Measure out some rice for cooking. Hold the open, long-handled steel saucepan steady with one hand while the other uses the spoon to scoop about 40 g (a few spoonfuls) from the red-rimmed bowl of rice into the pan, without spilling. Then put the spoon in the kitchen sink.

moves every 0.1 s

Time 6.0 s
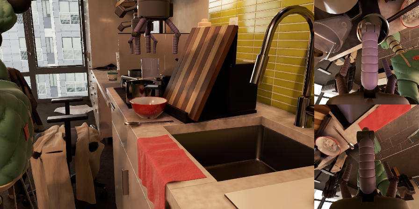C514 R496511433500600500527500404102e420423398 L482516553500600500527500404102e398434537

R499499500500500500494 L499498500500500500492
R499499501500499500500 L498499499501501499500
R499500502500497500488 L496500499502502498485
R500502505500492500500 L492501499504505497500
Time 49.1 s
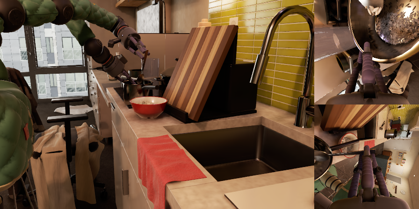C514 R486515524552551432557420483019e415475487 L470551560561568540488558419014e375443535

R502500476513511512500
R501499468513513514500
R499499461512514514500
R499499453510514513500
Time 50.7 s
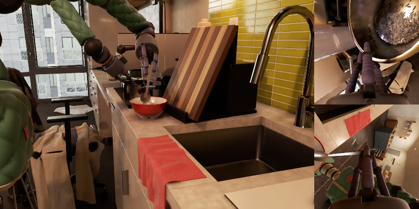C514 R492526471505551414559429462019e437463460 L470551560561568540488558419014e375443535

R496532501499509506500
R496532499507506506500
R498530497514503507500
R499527496519502507500
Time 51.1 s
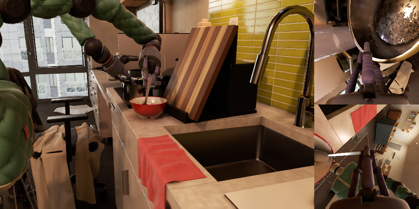C514 R491537471494553416561435455019e440472461 L470551560561568540488558419014e375443535

R500524497522501507500
R500522499524500507500
R500519501525499505500e507476476
R501517503525497503500
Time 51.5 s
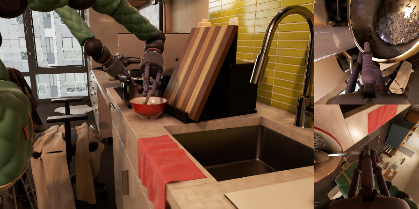C514 R491544471490570429565450442019e442466454 L470551560561568540488558419014e375443535

R503515504525496500500
R505513505525495497500
R506511504524494494500
R507508504524494492500
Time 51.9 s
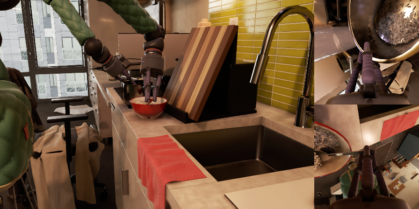C514 R493550472493586450567467434019e442456445 L470551560561568540488558419014e375443535

R508506502523495492500
R508505499524497494500
R507505495524498497500
R504505491524499501500
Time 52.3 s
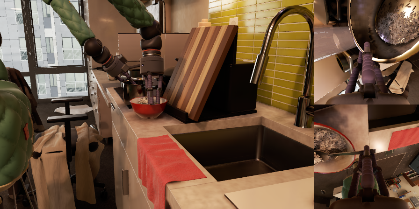C514 R496553473503597477569482430020e440448434 L470551560561568540488558419014e375443535

R500503489523500504500
R496495489520500504500
R493487491517500504500
R492481495512500503500
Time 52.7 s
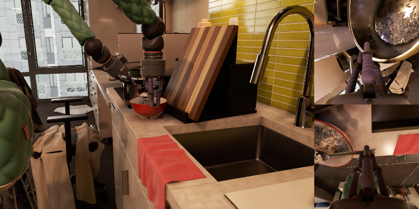C514 R495552470499600501570501428020e439443422 L470551560561568540488558419014e375443535

R492481497
R494487499
hold
hold
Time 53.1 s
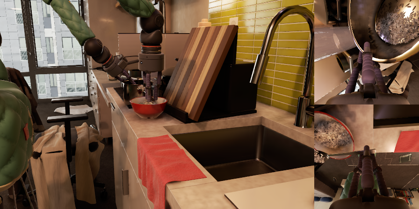C514 R493548469498600506569506428020e437440419 L470551560561568540488558419014e375443535

hold
hold
hold
hold
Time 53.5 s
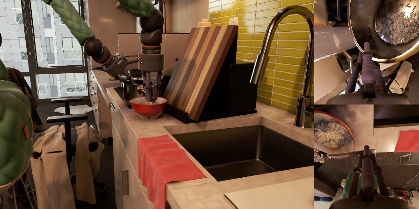C514 R493548469498600506569506428020e437440419 L470551560561568540488558419014e375443535

hold
hold
R497495505
R495492513
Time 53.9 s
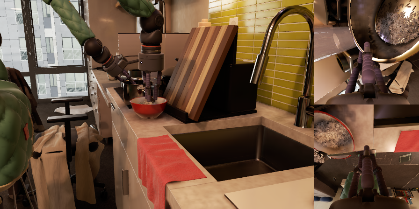C514 R493548469498600506569506428020e437440419 L470551560561568540488558419014e375443535

R491486527
R488483540
R485481552498500499500
R485481558496500499500
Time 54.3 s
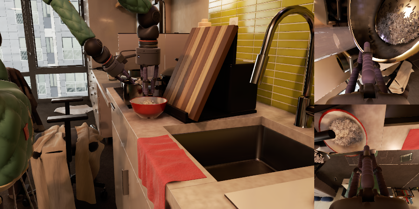C514 R490543481498600505569505428020e435439426 L470551560561568540488558420014e375443535

R488479559491499497500
R491478557487498496500
R493477551483497493500
R496477544480497491500
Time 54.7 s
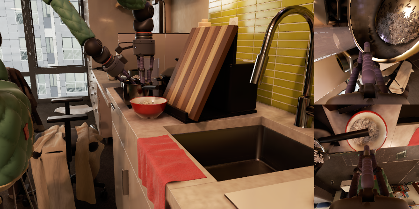C514 R487537500501600492571493430020e433443443 L470551560561568540488558419014e375443535

R497478534479496489500
R498479526480495488500
R498480520480494487500
R498481517480494486500
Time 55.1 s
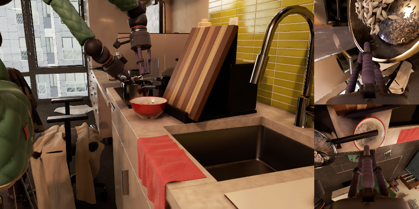C514 R487530510514594470572469438020e429449459 L470551560561568540488558419014e375443535

R498481516480494486500
R498481516480493486500
R498481516480493486500
R498481516480493486500
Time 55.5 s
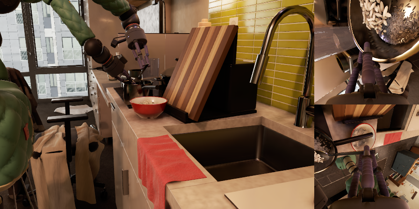C514 R486525515529583453570448451020e423457472 L470551560561568540488558419014e375443535

R498481516480493485500
R498481516480493485500
R498481516481493486500
R498482515482494487500
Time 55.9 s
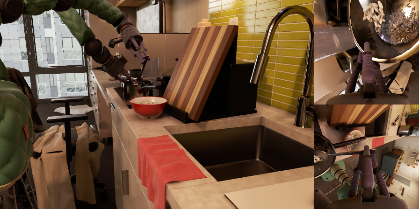C514 R486519522547563438562427473020e418467482 L470551560561568540488558419014e375443535

R497485512485495489500
R498489508489497492500
R498493503
R499496498498500499500
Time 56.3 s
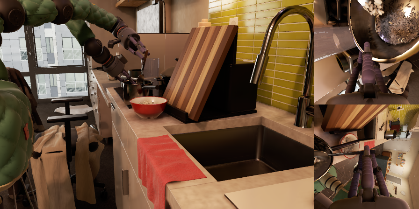C514 R486515526555549432555418486019e414476488 L470551560561568540488558419014e375443535

R500498493503502503500
R501499488507505506500
R502500482511509510500
R502500476513512512500
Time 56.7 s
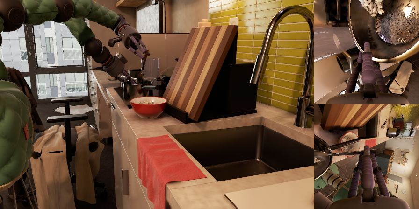C514 R486515523549555432559422480019e416474486 L470551560561568540488558419014e375443534

R501499468513514514500
R500499461512514515500
R499500452509513513500
R500501444507512510500
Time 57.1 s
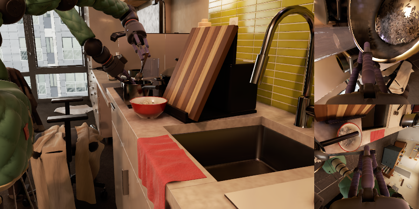C514 R487516512530570435565435461019e423464477 L470551560561568540488558419014e375443535

R502503437504509506500
R505505432502507503500
R508506431497505501500
R512507433493504498500
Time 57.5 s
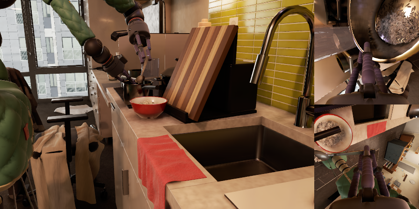C514 R488518491521573435564440453019e428450461 L470551560561568540488558419014e375443535

R517508440487502495500
R522509450484499492500
R525511466484494489500
R526515482487490488500
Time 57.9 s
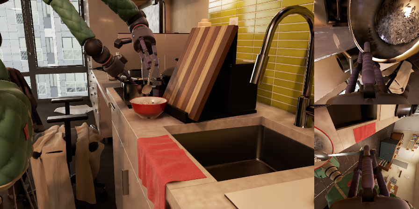C514 R494520475523563426560431461019e432450454 L470551560561568540488558419014e375443535

R524520495490487487500
R519524503493486488500
R513529506498487490500
R507531505503490494500
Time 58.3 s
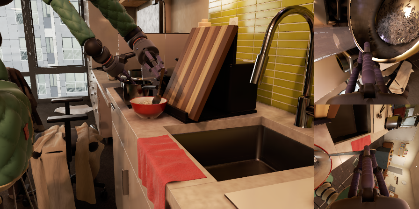C514 R501527473541550423554419477019e433455456 L470551560561568540488558419014e375443535

R503532502510493498500
R501530499515496501500
R500527497520498504500
R500524497523499506500
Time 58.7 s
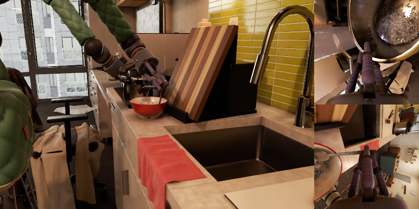C514 R503539474548558434554421470019e434454453 L470551560561568540488558419014e375443535

R499522499524500508500
R497520500524501509500
R495517502522503511500
R493515502521504513500
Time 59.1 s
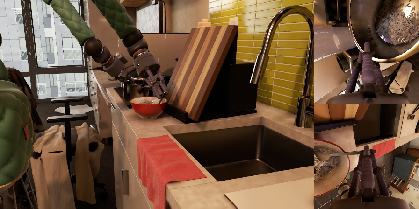C514 R502547474541577451561437451019e435449445 L470551560561568540488558419014e375443535

R492512502519505515500
R490510500517506518500
R490507498515506519500
R490505496515505519500
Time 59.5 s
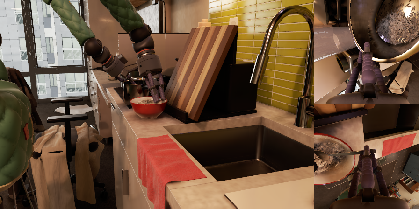C514 R499551474523591466566460437020e437448439 L470551560561568540488558419014e375443535

R492505494517504518500
R493505491519502515500
R493505488521501512500
R493503487522501509500
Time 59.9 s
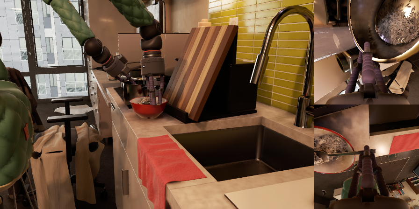C514 R497553472505599485569486430020e440446431 L470551560561568540488558419014e375443535

R492495489520501507500
R491487491516500505500
R491482495511500503500
R492482498
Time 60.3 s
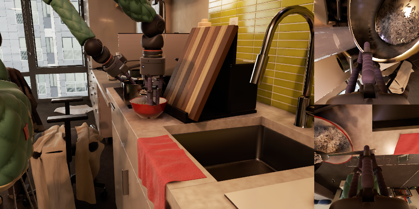C514 R495552469499600503570503428020e438442421 L470551560561568540488558420014e375443535

R494487500503500501500
R497492500
hold
hold
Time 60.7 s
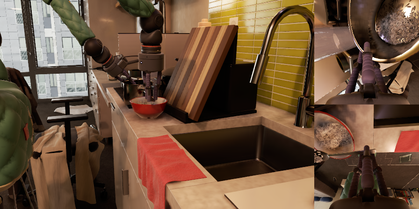C514 R493548469498600507569506428020e437440419 L470551560561568540488558419014e375443535

hold
hold
hold
hold
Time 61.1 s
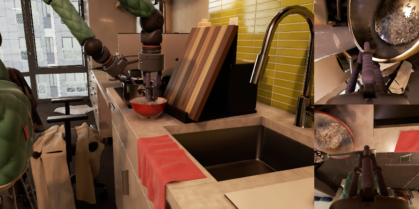C514 R493548469498600507569506428020e437440419 L470551560561568540488558419014e375443535

hold
hold
R497495505
R495492513
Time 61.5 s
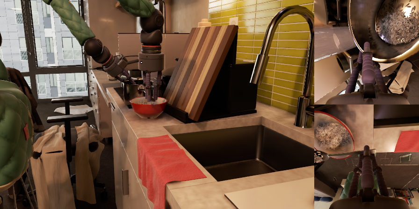C514 R493548469498600507569506428020e437440419 L470551560561568540488558419014e375443535

R491487527
R487483539499500500500
R485481551498500499500
R485480557496500499500
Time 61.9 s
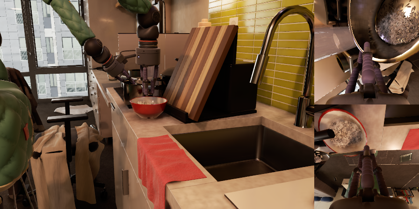C514 R490543481498600505569505428020e435439426 L470551560561568540488558419014e375443535

R488480559492499497500
R491479557488498496500
R493478551483498494500
R496477544481497492500
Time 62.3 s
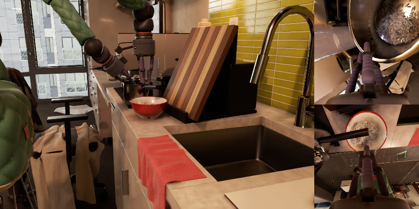C514 R487538497501600496570496429020e433443442 L470551560561568540488558419014e375443535

R497478534479496490500
R498479526480495488500
R498480520480494487500
R498481517480494486500
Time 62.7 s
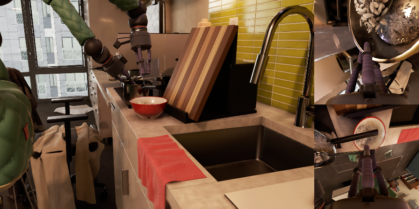C514 R487531510514595470572470437020e429449459 L470551560561568540488558419014e375443535

R498481516480494486500
R498482516480493486500
R498481516480493486500
R498481516481493486500
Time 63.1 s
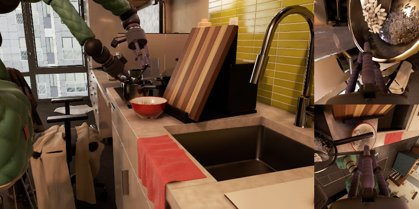C514 R486526515528584454570449450020e424456471 L470551560561568540488558419014e375443535

R498481516481493485500
R498481516481493485500
R498482516480493486500
R498482515481494487500
